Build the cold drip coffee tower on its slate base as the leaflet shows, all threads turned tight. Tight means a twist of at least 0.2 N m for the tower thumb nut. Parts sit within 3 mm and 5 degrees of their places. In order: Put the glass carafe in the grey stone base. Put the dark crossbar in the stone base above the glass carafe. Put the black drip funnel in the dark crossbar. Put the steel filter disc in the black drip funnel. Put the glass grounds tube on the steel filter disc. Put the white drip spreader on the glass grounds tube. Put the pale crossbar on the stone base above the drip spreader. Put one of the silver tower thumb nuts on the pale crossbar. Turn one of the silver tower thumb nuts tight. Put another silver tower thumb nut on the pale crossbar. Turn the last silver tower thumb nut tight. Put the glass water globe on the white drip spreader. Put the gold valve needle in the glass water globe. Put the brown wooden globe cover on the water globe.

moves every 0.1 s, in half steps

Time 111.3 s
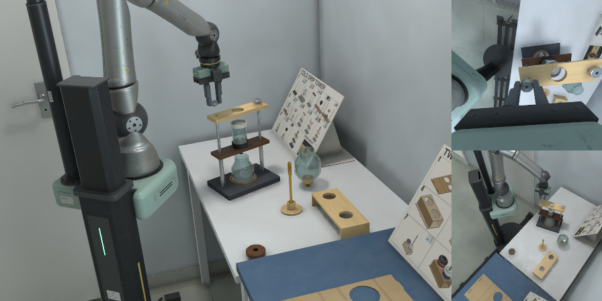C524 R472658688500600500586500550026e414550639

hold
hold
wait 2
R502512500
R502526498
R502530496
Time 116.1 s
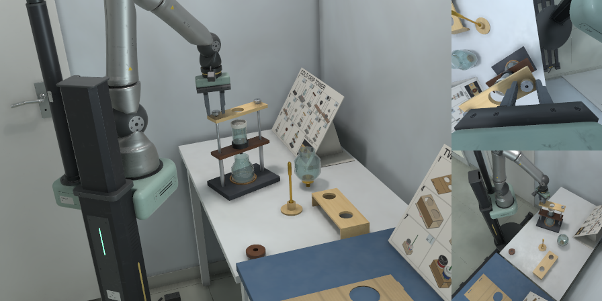C524 R473666688500600500402500478037e419550642

R500502500500386500500
R500502500500386500500
R500500500500386500500
R500500500500386500500
R500500500500386500500
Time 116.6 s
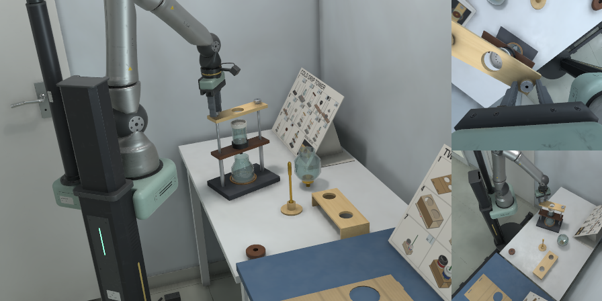C524 R473666688500600500475500403037e419550642

R500500500500386500500
R500500500500386500500
R500500500500386500500
R500500500500386500500
R500500500500386500500
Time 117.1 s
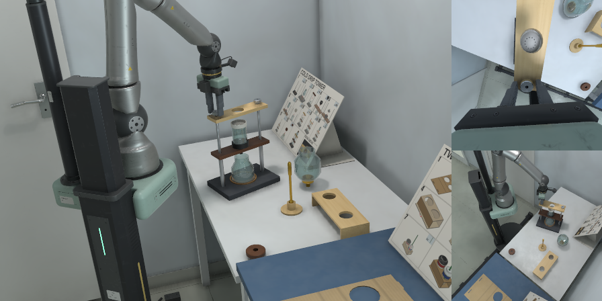C524 R473666688500600501575500434037e419550642

R500500500500386500500
R500500500500386500500
R500500500500386498500
R500500500500386498500
R500500500498386500500
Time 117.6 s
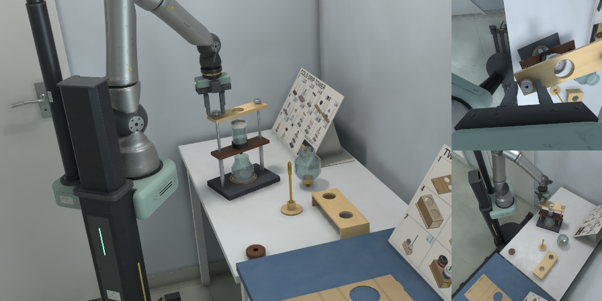C524 R473666688500600500593500536037e419550642

R500500500498386500500
R500500500500386500500
R500500500502386500500
R500500500500384500500
R500500500500392500500
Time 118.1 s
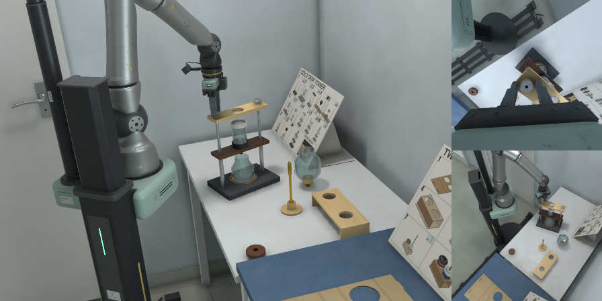C524 R473666688500600500510500600037e419550642

R500500500500404500500
R500500500500432500462
R500500500500470500500
hold
hold
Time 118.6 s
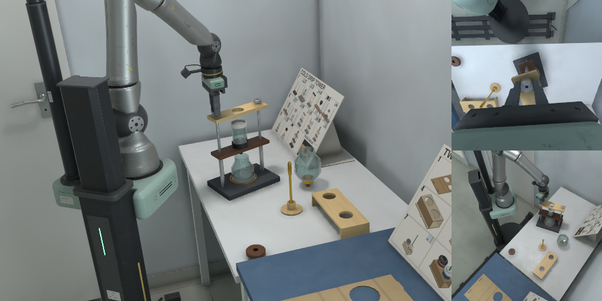C524 R473666688500600500470500595026e419550642

R500500500500520500500
R500500500500554500500
R500500500500584500500
R500500502500604500500
R500500502500612500500
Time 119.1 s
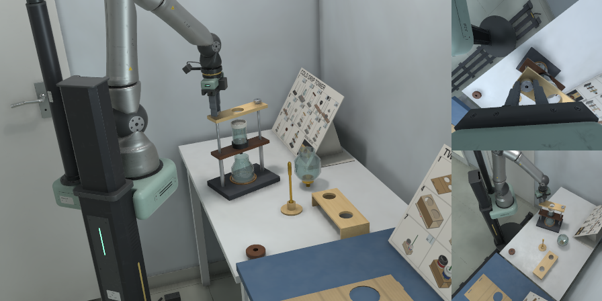C524 R473666688500600500538500592026e419550642

R500500502500614500500
R500500502500614500500
R500500502500614500500
R500500502500614500500
R500500502500614500500
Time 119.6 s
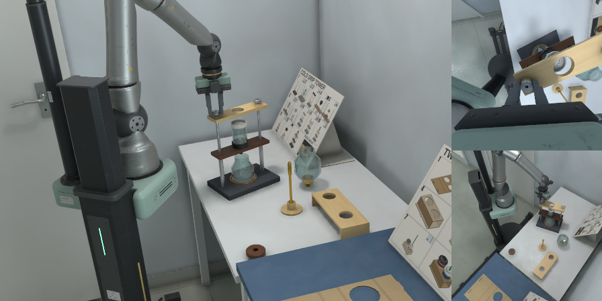C524 R473666687500600500600500508026e419550642

R500500502500614500500
R500500502500614500500
R500500502500616500500
R500500502500616500500
R500500502500614500500
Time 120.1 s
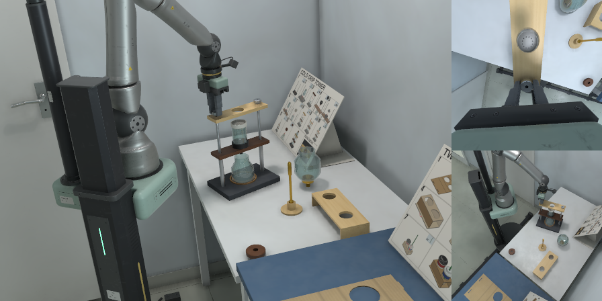C524 R473666688500600500552500415026e419550642

R500500502500614500500
R502500502500614500500
R502500502500614500500
R502500500500614500500
R500500500500614500500
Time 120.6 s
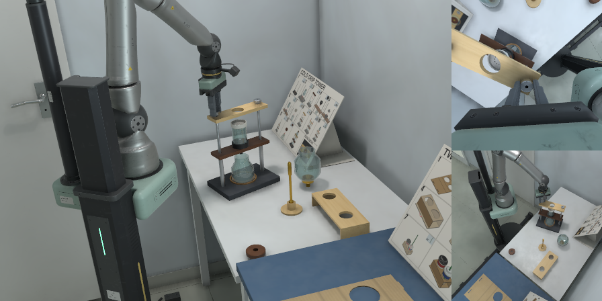C524 R473666688500600500448500414026e419550643

R500500500500614500500
R500500500500614500500
R500500500500616500500
R500500500500616500500
R500500500500608500500
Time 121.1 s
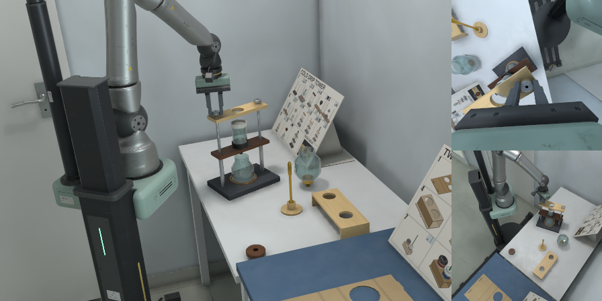C524 R473667688500600500400500507026e419550642

R500500500500596500500
R500500500500568500500
R500500500500530500500
hold
hold
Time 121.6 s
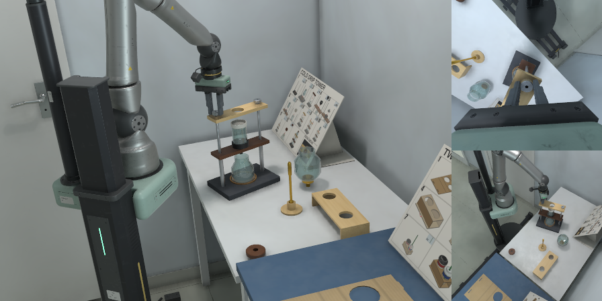C524 R473667688500600500411500546026e419550642

R500500500500500500512
hold
hold
hold
R500500500500494500500
R500500500500464500500
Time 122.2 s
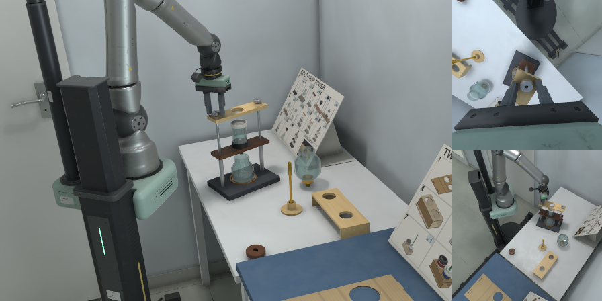C524 R473667688500600500410500544038e419550642

R500500500500430500500
R500500500500404500500
R500500500500392500500
R500500500500388500500
R500500500500386500500
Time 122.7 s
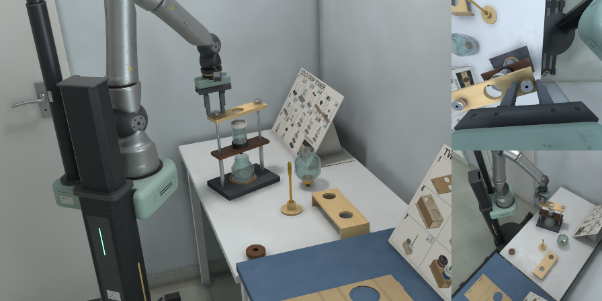C524 R473667688500600500409500458038e419550642

R500500500500384500500
R500500500500386500500
R500500500500386500500
R500500500500386500500
R500500500500386500500
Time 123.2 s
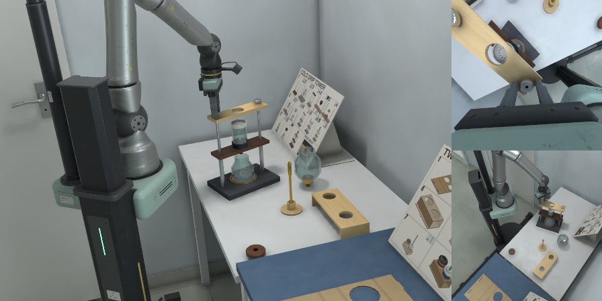C524 R473667688500600500497500400038e419550642

R500500500500386500500
R500500500500386500500
R500500500500386500500
R500500500500386500500
R500500500500386498500
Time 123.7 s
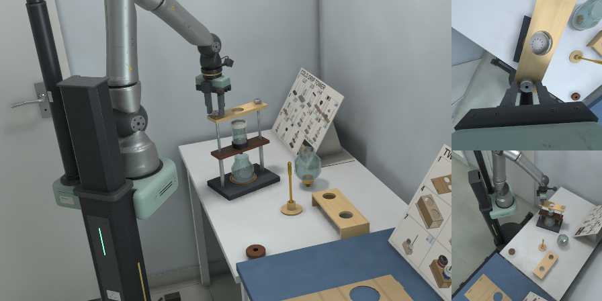C524 R473667688500600500587501452038e419551643

R500500500500386498500
R500500500500386500500
R500500500500386500500
R500500500500386500500
R500500500500386500500
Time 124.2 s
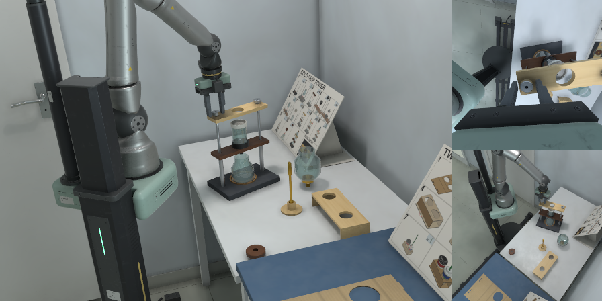C524 R473667688500600500583500556038e419550642

R502500500500386500500
R500500500500386498500
R500500500500388498500
R500500500500398500500
R500500500500414500462
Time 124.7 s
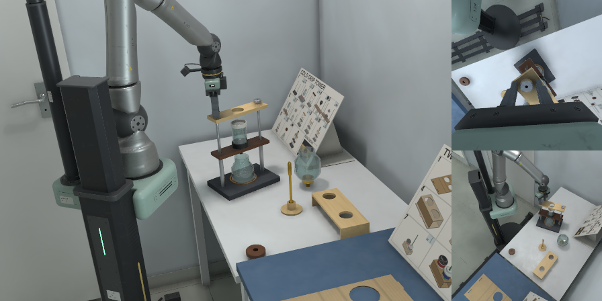C524 R473667688500600500492500600038e419551643

R500500500500450500500
R498500500500484500500
hold
R500500500500506500500
R500500500500538500500
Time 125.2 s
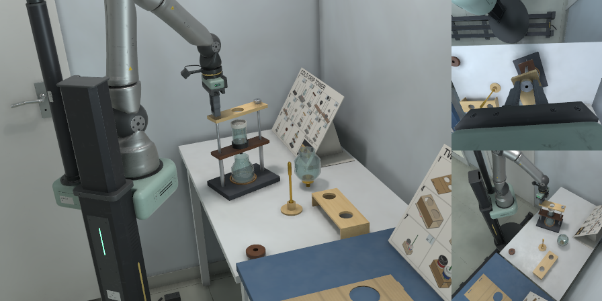C524 R473667688500600500471500596025e419550643

R500500500500572500500
R500500500500596500500
R500500502500608500500
R500500502500612500500
R500500502500614500500
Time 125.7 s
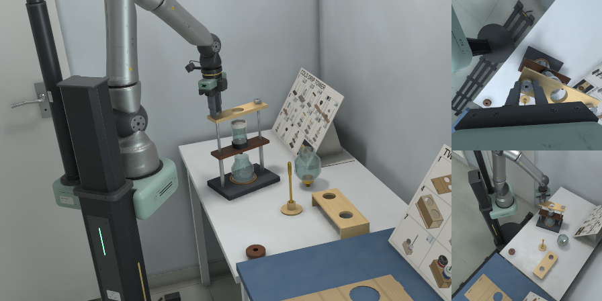C524 R473667687500600500557500582025e419551643

R500500502500614500500
R500500502500614500500
R500500502500614500500
R500500502502614500500
R500500502502614500500
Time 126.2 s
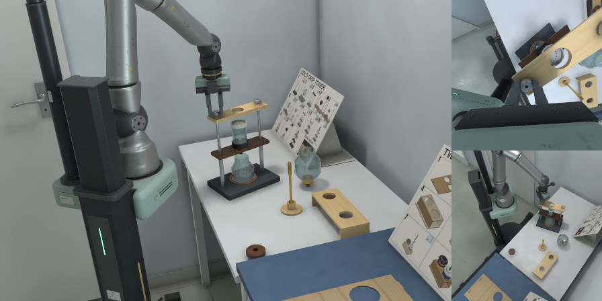C524 R473667687500600500599500487025e419550643

R500500502500614500500
R500500502500614500500
R502500502500616500500
R502500502500616500500
R502500502500614500500
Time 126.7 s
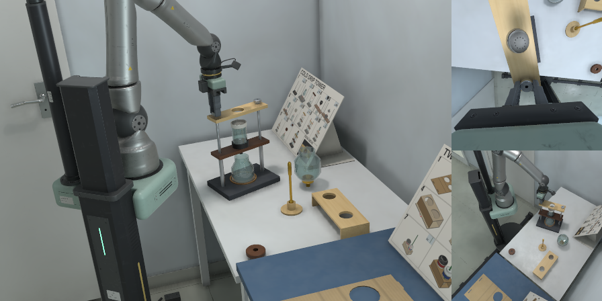C524 R473667688500600500533500405025e419551643

R502500502500614500500
R502500502500614500500
R502500500500614500500
R502500500500614500500
R502500500500614500500
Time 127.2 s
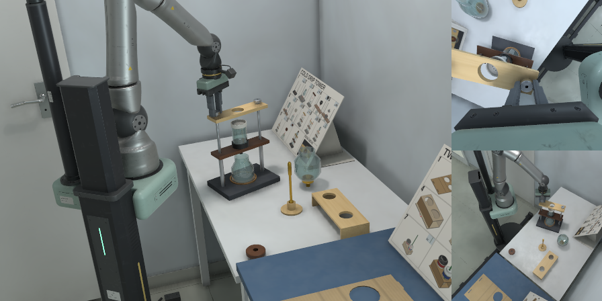C524 R473667688500600500431500428025e419551643

R502500500500614500500
R500500500500614500500
R500500500500612500500
R500500500500602500500
R500500500500586500500
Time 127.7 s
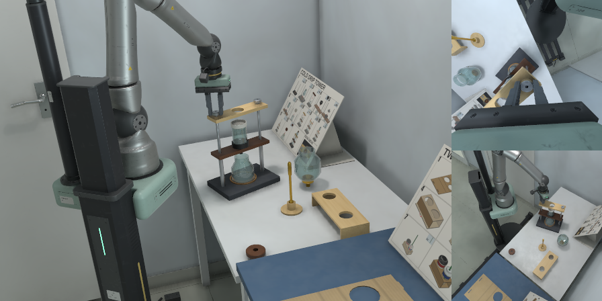C524 R473667688500600500403500525025e419551643

R500500500500550500500
R500500500500516500500
hold
hold
R500500500500500500512
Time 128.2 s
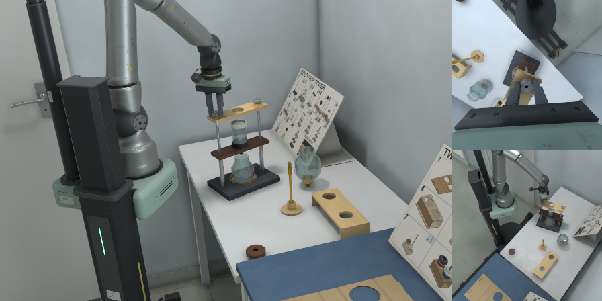C524 R473667688500600500411500546025e419550643

hold
hold
hold
R500500500500480500500
R500500500500446500500
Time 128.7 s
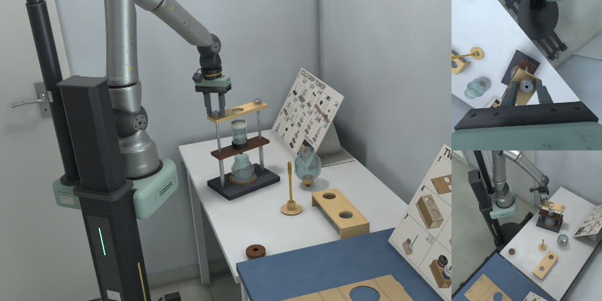C524 R473667688500600500406500535037e419550643

R500500500500416500500
R500500500500396500500
R500500500500388500500
R500500500500386500500
R500500500500386500500
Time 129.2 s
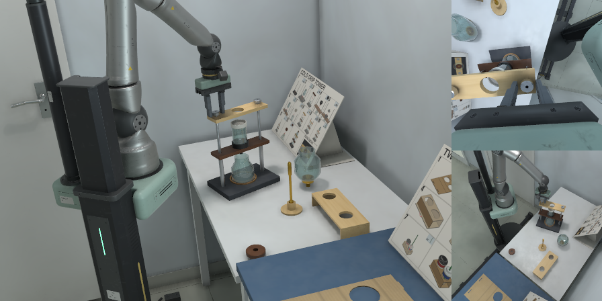C524 R473667688500600500421500439037e419551643

R500500500500386500500
R500500500500386500500
R500500500500386500500
R500500500500386500500
R500500500500386500500
